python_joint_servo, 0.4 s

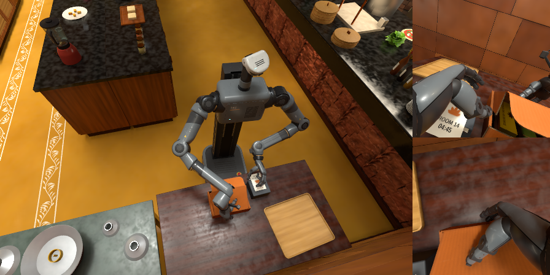R joints 49 47 -58 87 74 -69 84, 598 -118 97, -39 58 -71, 66 -36 -66, 95, tips 17 -9 123, 29 102 125, 6 102 125, -13 40 67. L joints 13 48 -71 120 -47 -64 156, 463 33 149, 57 -61 -54, -78 -61 -14, 55, tips 17 -11 124, 27 -83 125, 6 -82 125, -13 -40 66. Torso joints 728. Base. Camera 882 -341 1419, -52 9 -85, 13 99 2
right.servo_j([0.856, 0.818, -1.016, 1.521, 1.288, -1.206, 1.469])
right.gripper.move(0.095)
right.move_thumb(0.017, -0.009, 0.123)
right.move_index(0.029, 0.102, 0.125)
right.move_middle(0.006, 0.102, 0.125)
right.move_ring(-0.013, 0.040, 0.067)
left.servo_j([0.218, 0.830, -1.236, 2.097, -0.816, -1.112, 2.717])
left.gripper.move(0.055)
left.move_thumb(0.017, -0.011, 0.124)
left.move_index(0.027, -0.083, 0.125)
left.move_middle(0.006, -0.082, 0.125)
left.move_ring(-0.013, -0.040, 0.066)
torso.move(0.728)
base.move(0.000, 0.000, 0.000)

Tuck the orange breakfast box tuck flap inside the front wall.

right.servo_j([0.851, 0.819, -1.016, 1.524, 1.289, -1.203, 1.471])
right.move_thumb(0.017, -0.009, 0.124)
right.move_middle(0.006, 0.103, 0.125)
left.servo_j([0.361, 0.779, -1.261, 2.227, -0.675, -1.188, 2.362])
left.move_index(0.027, -0.083, 0.124)
left.move_middle(0.006, -0.083, 0.124)
left.move_ring(-0.013, -0.040, 0.067)
